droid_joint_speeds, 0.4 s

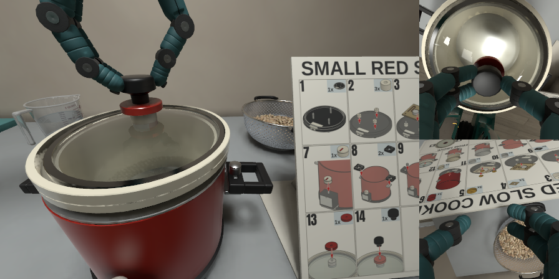R joints 91 89 -64 101 105 -99 -49, 436 -373 301, 0 0 -100, 11 99 0, 40, tips 0 -29 146, 12 28 147, -12 28 146. L joints 108 49 -77 112 -75 87 16, 380 55 252, 0 1 -100, 35 -94 -1, 24, tips 0 20 144, 12 -20 146, -12 -21 146. Torso joints 474. Base. Head -4 29. Camera 198 -6 273, 87 -6 -48, -7 -100 0

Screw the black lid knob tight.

[0.00, 0.00, 0.00, 0.00, 0.00, 0.00, 0.00, 0.68, 0.000, 0.000, 0.000, 0.000, 0.000, 0.000, 0.000, 0.000, 0.000, -0.02, -0.01, 0.02, -0.01, -0.01, 0.02, -0.26, 0.93, 0.000, 0.000, 0.000, 0.000, 0.000, 0.000, 0.000, 0.000, 0.000, 0.000, 0.000, 0.000, 0.000, 0.00, 0.00]
